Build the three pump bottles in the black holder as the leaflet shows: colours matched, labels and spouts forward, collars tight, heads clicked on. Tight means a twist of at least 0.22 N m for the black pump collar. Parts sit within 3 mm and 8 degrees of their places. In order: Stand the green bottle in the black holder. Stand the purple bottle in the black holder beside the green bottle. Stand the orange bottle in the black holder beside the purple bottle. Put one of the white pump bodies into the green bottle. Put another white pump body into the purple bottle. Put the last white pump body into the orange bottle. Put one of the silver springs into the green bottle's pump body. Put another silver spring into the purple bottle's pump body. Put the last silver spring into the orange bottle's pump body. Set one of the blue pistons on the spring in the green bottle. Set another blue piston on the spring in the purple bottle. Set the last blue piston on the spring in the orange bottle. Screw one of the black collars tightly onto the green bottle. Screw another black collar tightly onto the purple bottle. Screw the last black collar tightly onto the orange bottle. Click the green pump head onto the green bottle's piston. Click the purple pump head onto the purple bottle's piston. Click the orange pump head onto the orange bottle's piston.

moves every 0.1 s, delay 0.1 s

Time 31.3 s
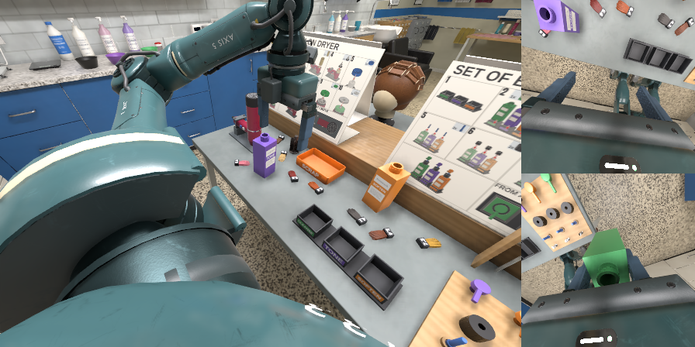C542 R607553203500600500542500409056e596529133 L512558344500600500562500421110e444534349 E555542

B511526507
B509521506
B507515504
B504509502
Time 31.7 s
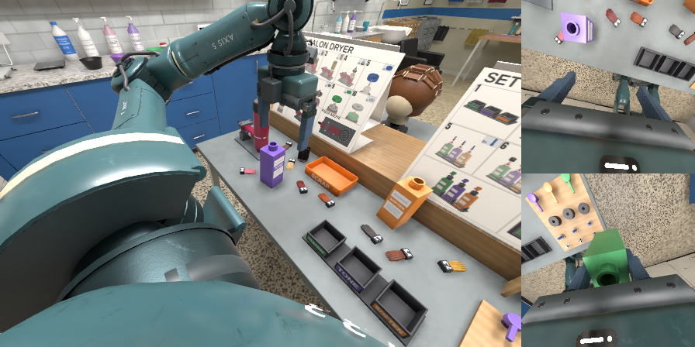C542 R607553203500600500542500409056e596529134 L512558344500600500562500421110e444534350 E555542

B501504501
hold
hold
hold
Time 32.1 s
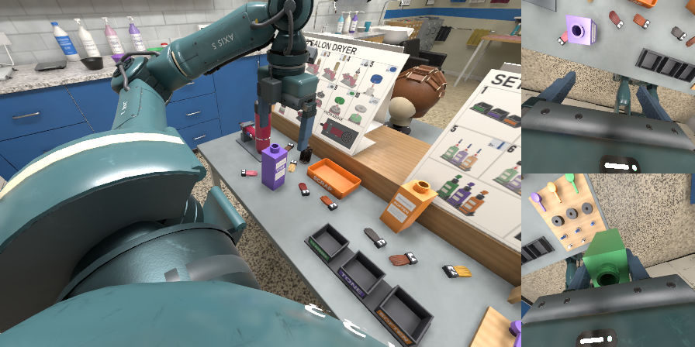C542 R607553203500600500542500409056e596529136 L512558344500600500562500421110e444534351 E555542

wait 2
E498501
E482502
E454504
E419506
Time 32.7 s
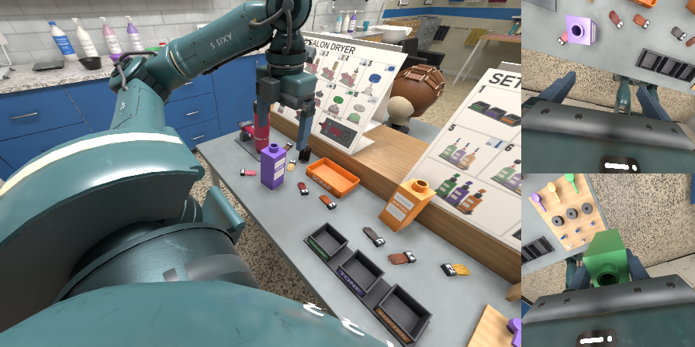C542 R608553205500600500543500410056e597529137 L510558344500600500563500422110e441534350 E554542

E389509
E371510
E369511
E384509
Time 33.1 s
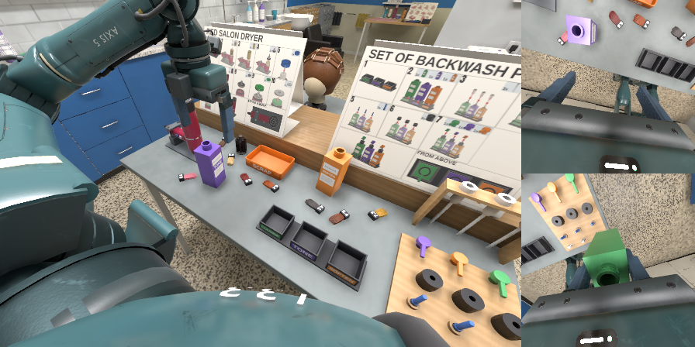C544 R609553249500600500575500434056e626528183 L464558339500600500588500453110e399533318 E531544

E413507
hold
hold
hold
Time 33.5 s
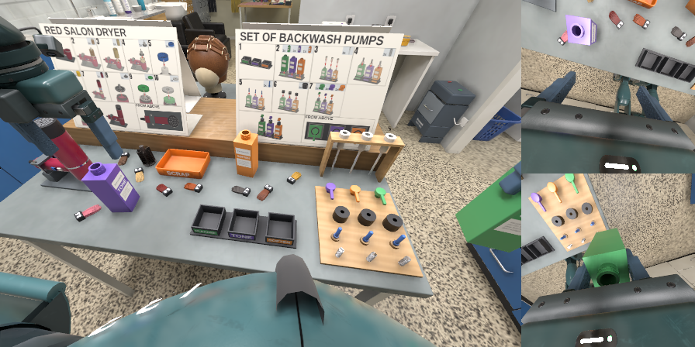C546 R591552292500600500596500471056e634527239 L422557315500600500600500494110e371532269 E507546

hold
hold
hold
hold
R486503502 L495504504500488500474
